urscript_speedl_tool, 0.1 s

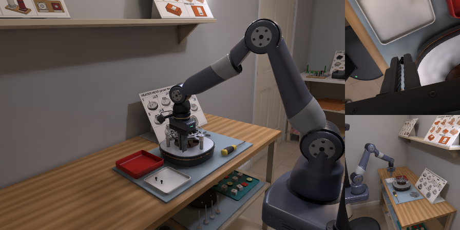R 19 434 896, 0 100 1, -60 -1 80, 8. Base. Camera 571, -2 31 95, 100 5 0

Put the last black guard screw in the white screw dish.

speedl(in_tool([0.139, -0.087, 0.112, 0.04, -0.02, 2.02]), a=5)
rq_move(255)
set_base([0.000, 0.000, 0.00])
